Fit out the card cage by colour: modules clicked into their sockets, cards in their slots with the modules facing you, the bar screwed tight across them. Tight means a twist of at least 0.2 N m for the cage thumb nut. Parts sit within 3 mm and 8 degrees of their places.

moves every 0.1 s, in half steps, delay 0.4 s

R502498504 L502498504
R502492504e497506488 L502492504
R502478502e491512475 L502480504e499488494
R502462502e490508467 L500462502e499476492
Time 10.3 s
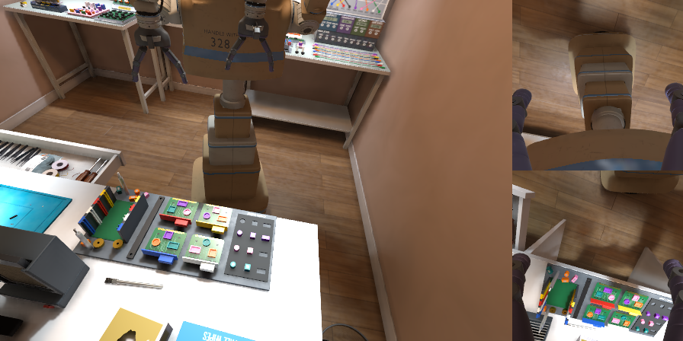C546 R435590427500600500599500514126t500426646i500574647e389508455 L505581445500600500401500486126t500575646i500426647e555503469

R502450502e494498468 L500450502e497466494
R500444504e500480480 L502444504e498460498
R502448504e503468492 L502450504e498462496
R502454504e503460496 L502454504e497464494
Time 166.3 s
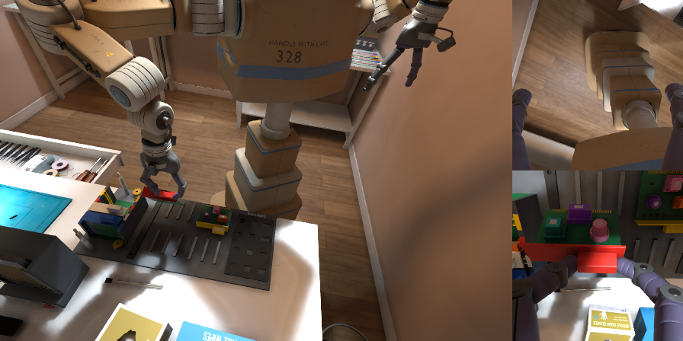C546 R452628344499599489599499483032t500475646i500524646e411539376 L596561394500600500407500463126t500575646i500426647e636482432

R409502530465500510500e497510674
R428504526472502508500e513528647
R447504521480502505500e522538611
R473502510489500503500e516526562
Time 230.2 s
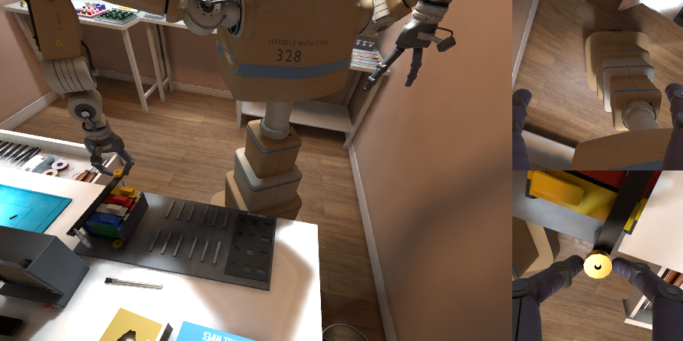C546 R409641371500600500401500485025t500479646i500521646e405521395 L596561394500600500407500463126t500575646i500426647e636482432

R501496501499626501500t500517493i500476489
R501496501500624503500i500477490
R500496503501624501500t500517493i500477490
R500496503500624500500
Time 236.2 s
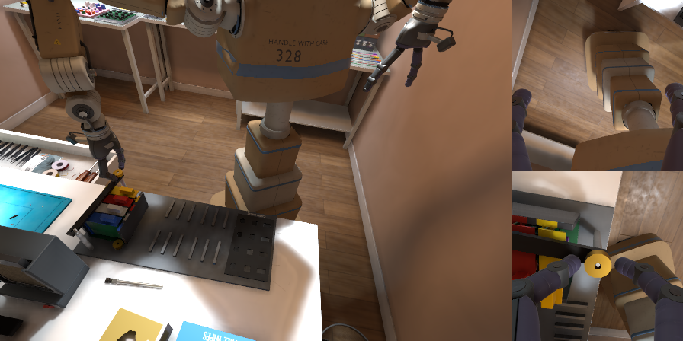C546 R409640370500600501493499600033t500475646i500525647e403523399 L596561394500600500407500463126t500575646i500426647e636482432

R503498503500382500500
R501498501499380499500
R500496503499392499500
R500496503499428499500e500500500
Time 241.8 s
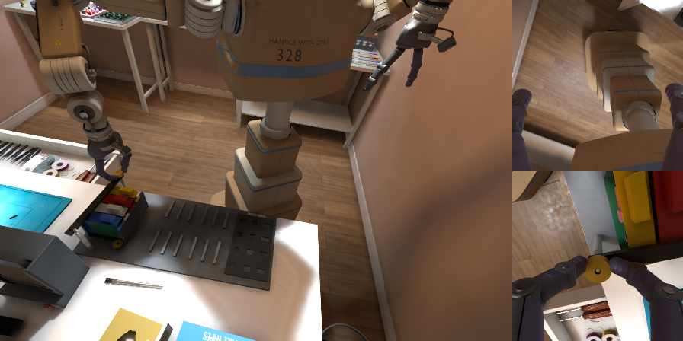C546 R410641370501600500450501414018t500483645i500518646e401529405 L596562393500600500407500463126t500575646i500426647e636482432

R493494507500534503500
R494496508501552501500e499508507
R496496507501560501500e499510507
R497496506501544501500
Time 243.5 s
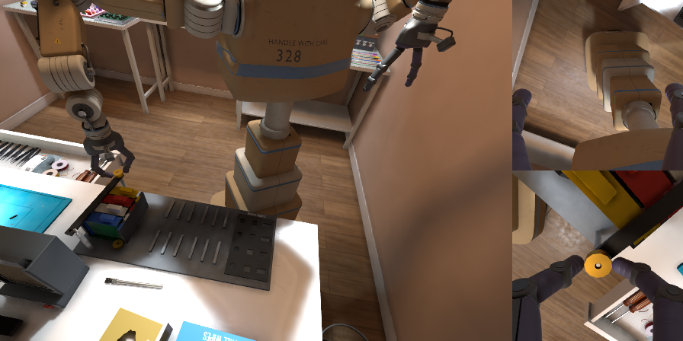C546 R409640371500600500416500446028t500478646i500522646e401530407 L596561394500600500407500463126t500575646i500426647e636482432

R509486472500392500500
R509494469500390500500
R509498469500388500500e502514470
R509498469499388501500
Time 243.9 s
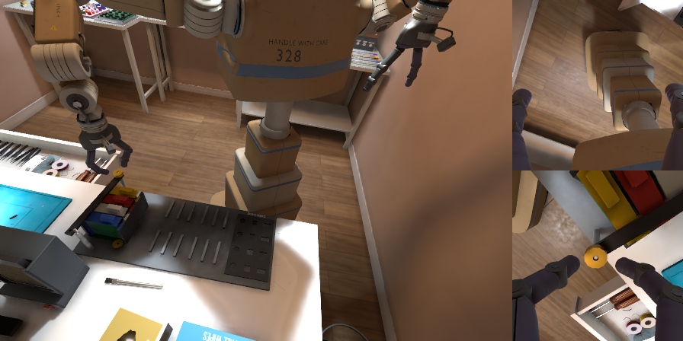C546 R409634369500600500431500428034t500475646i500525646e401527409 L596561394500600500407500463126t500575646i500426647e636482432

R509498469499386501500
R509500472500388500500
R509500472500386500500
R509498472500386500500
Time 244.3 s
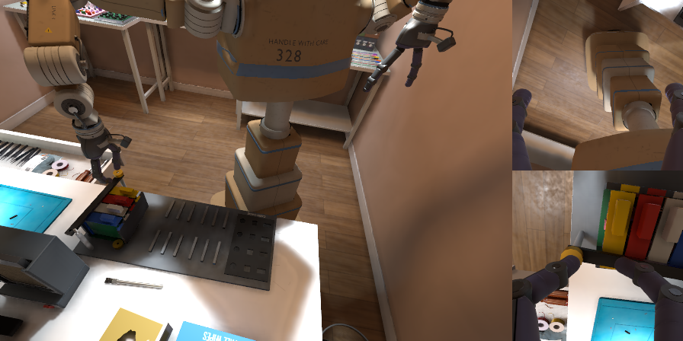C546 R411633363500600501493501400033t500475646i500525647e401528403 L596561393500600500407500463126t500575646i500426647e636482432

R507498470499386501500
R509498469499388501500
R509498469500386500500
R509498472500386500500
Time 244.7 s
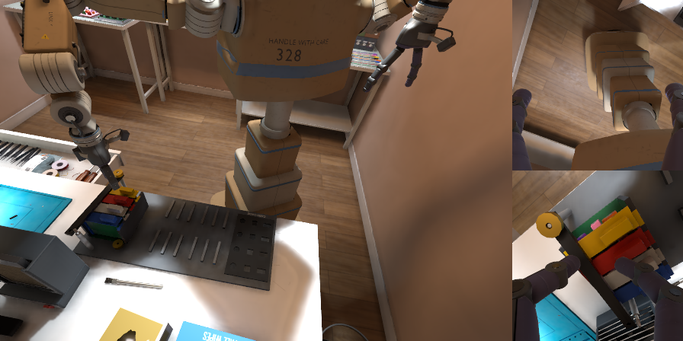C546 R412633355500600500575500434033t500475646i500525647e402529397 L596561393500600500407500463126t500575646i500426647e637482432

R507498470500386500500
R509500472499388501500
R510500470497386500500
R507498470500386500500
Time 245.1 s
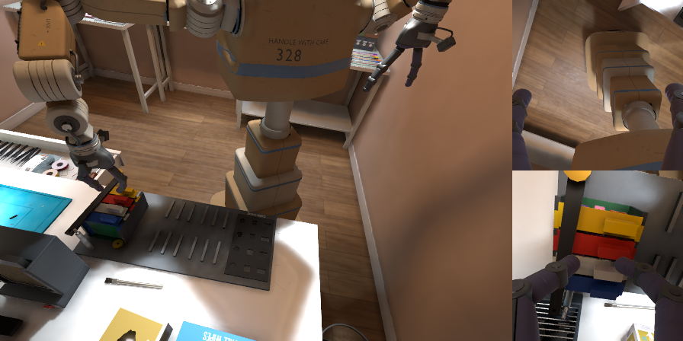C546 R414634349500600500600500498033t500475646i500525647e404532392 L596561394500600500407500463126t500575646i500426647e637482432

R509498469500388500500
R509498469499388501500
R507498470499386501500
R509498472499388501500
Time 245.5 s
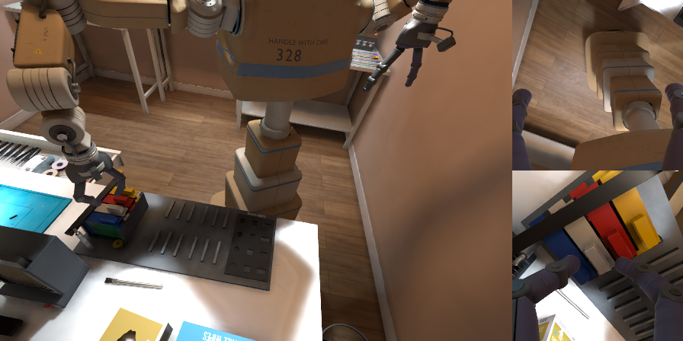C546 R415634342500600500569500572033t500475646i500525647e405535387 L596561393500600500407500463126t500575646i500426647e637482432

R509500472500386500500
R509500469500386500500
R509500469499386501500
R509504472497390500500
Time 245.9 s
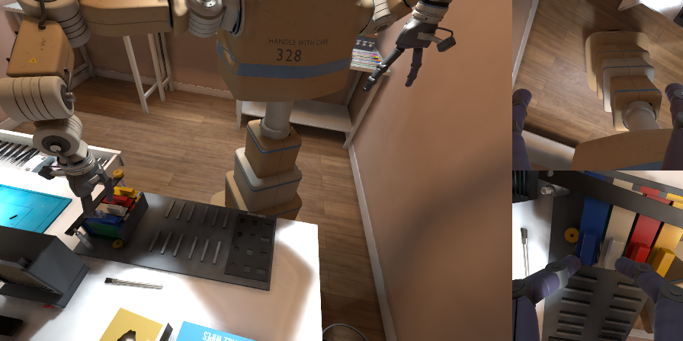C546 R417634335500600501486499599033t500475646i500525647e408539382 L596561393500600500407500463126t500575646i500426647e637482432

R507520476499400501500e520516472
R506538480499422501500
R503546489499456501500
R501546499500482500500
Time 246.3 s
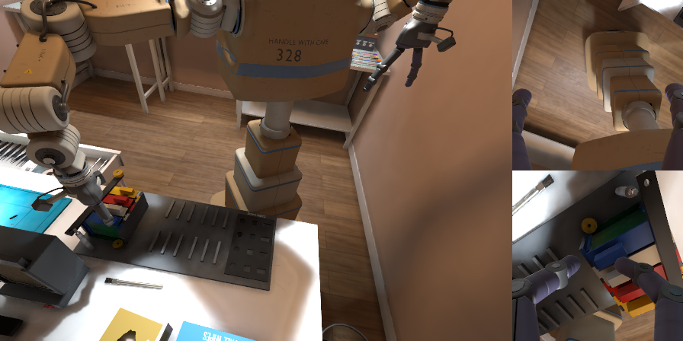C546 R418635328500600500418500558033t500475646i500525647e411544376 L596561393500600500407500463126t500575646i500426647e637482432

R501528504
hold
hold
hold
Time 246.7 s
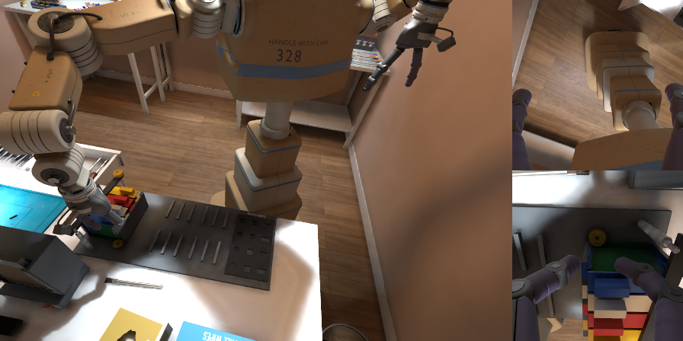C546 R419644324500600500401500515033t500475646i500525647e415548371 L596561393500600500407500463126t500575646i500426647e637482432

R501496501
R501492501t500498501i500502500
R501476501
R501458504500506500500t500499500
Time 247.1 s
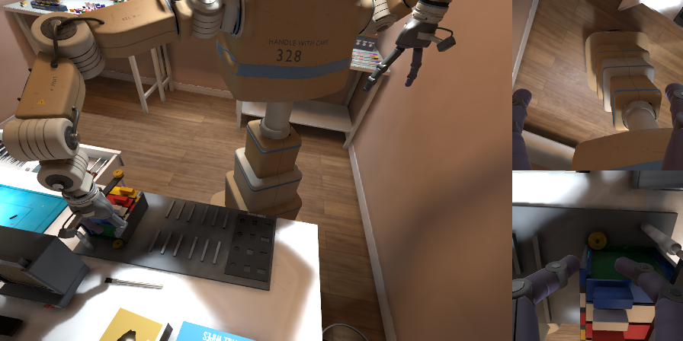C546 R419646324500600500401500515033t500475646i500525647e416549370 L596561394500600500407500463126t500575646i500426647e637482432

R500446511500530500500
R497450523500558500500
R494466528500586500500
R493486532500602500500
R494496534500610500500
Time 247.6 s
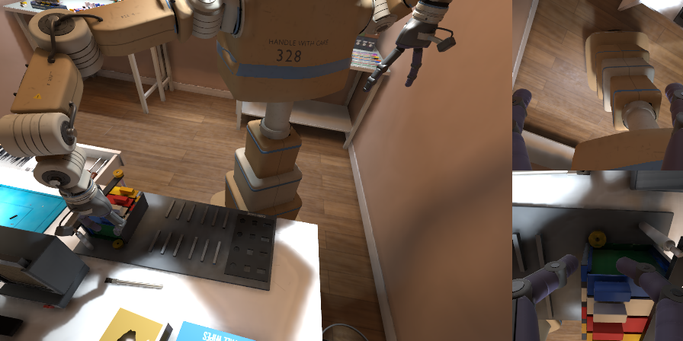C546 R419644324500600500401500515036t500473646i500526647e415548371 L596561393500600500407500463126t500575646i500426647e637482432

R495496535500614500500
R494494537500614500500
R494494537499614499500
R494496537499614499500
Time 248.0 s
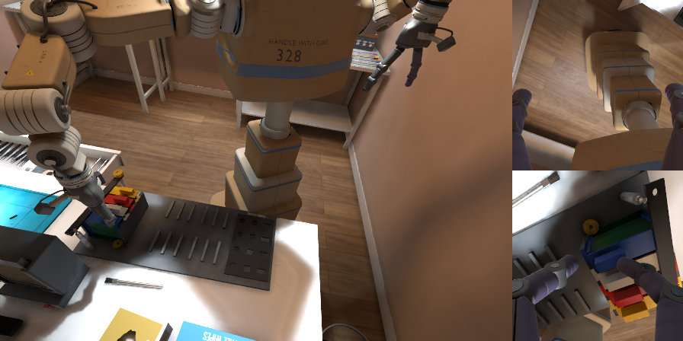C546 R418636329500600500424500565037t500473646i500527647e411543376 L596561394500600500407500463126t500575646i500426647e636482432

R493496535501612499500
R493496535501612499500
R494494534500614500500
R494494534500612500500
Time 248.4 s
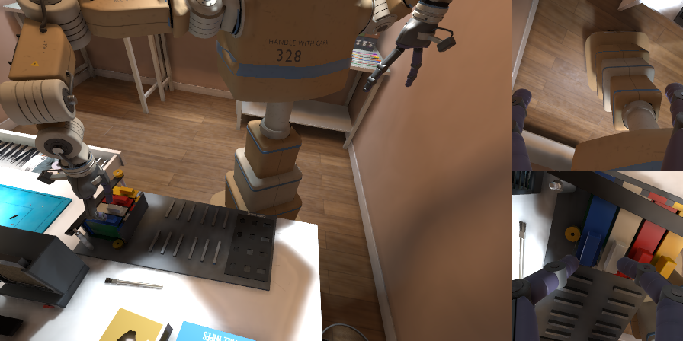C546 R416635336500600500496500600037t500473646i500527647e408539382 L596561393500600500407500463126t500575646i500426647e637482432

R493494535500612500500
R494496537500614500500e491490523
R494496537500616500500e491492525
R494496534499612499500
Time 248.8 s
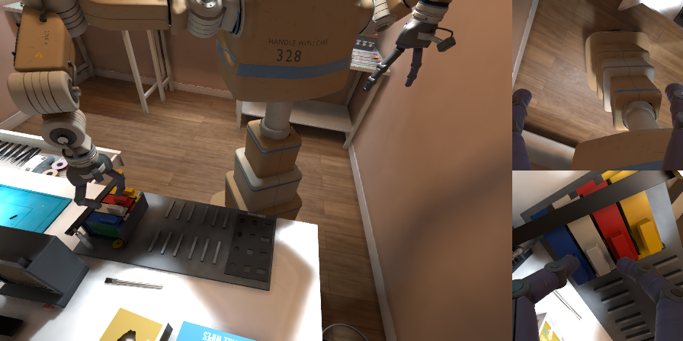C546 R415635342500600500569500572037t500473646i500527647e406535386 L596561393500600500407500463126t500575646i500426647e636482432

R493496535501614499500
R493494535501614499500
R493494535500614500500
R494494534500612500500
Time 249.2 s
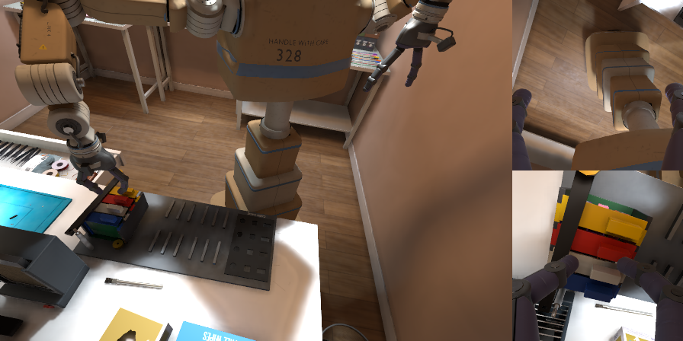C546 R413635349499600500600501500037t500473646i500527647e404532391 L596561394500600500407500463126t500575646i500426647e636482432

R494496537500614500500e494496528
R495496535500614500500
R494496534499612499500
R491494534500612500500
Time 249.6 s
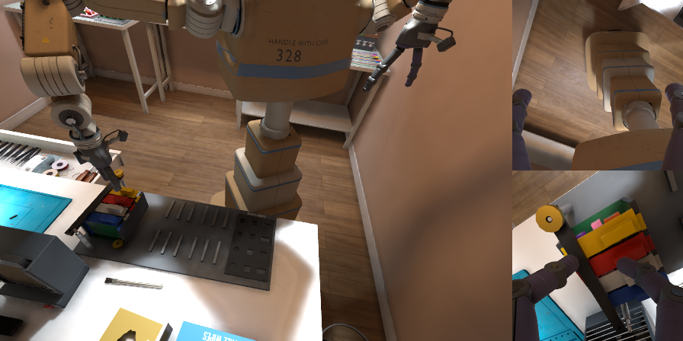C546 R412635356500600500569500427037t500473646i500527647e403529396 L596561394500600500407500463126t500575646i500426647e636482432

R493496535500614500500
R494506534500610500500
R495516532500604500500e496508521
R497526523500568500500
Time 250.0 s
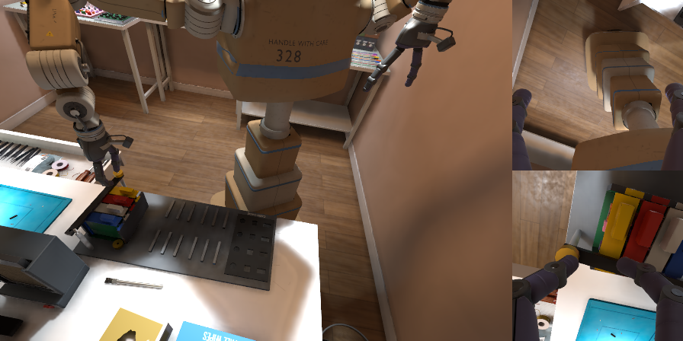C546 R410634363500600500495500400037t500473646i500527647e402528402 L596561394500600500407500463126t500575646i500426647e636482432

R498530510500530500500
R499520504500508500500
hold
hold
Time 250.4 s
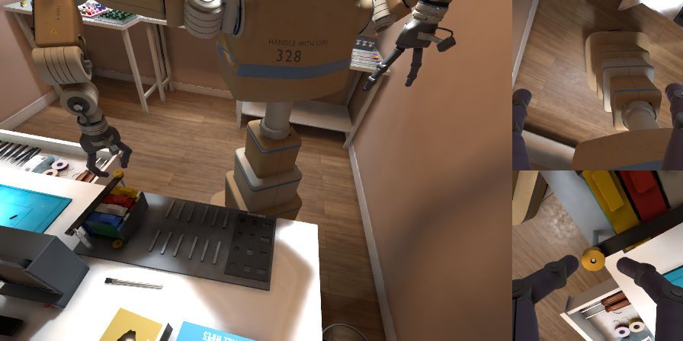C546 R409636369500600500426500433037t500473646i500527647e401527407 L596561394500600500407500463126t500575646i500426647e636482432

R503496503
Rt500505500i500494500
R503498503
hold
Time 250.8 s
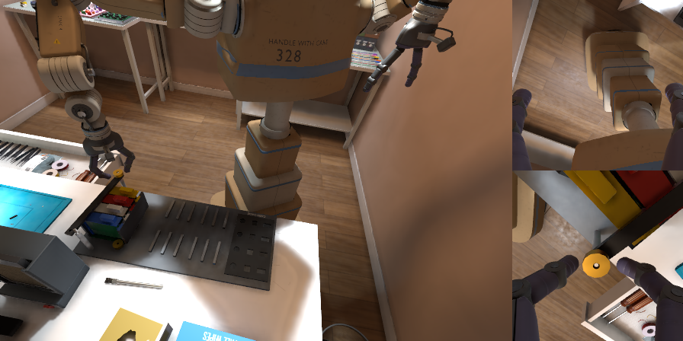C546 R408641370500600500417500444037t500473646i500527647e401529406 L596561393500600500407500463126t500575646i500426647e636482432

Rt500505500i500494500
R503496503500498500500i500494500
R503496503500484500500t500505500i500499500
R501498504500470500500t500506498i500489496
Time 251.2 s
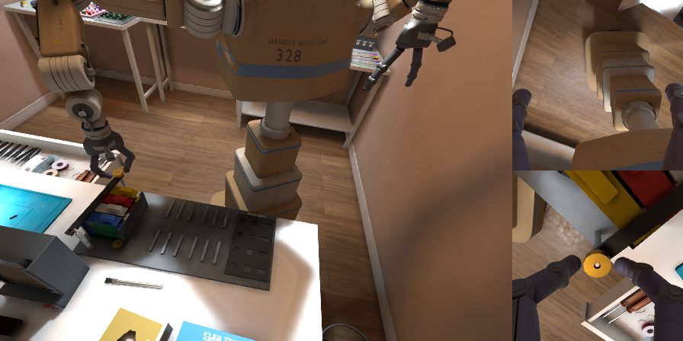C546 R409641370500600500417500444029t500477646i500523647e401529406 L596561394500600500407500463126t500575646i500426647e636482432

R501498501500462500500t500512495i500478491
R501496501500462500500t500518492i500470485
R501496501499462499500t500517492i500471486
R503496503499464499500t500518492i500471486
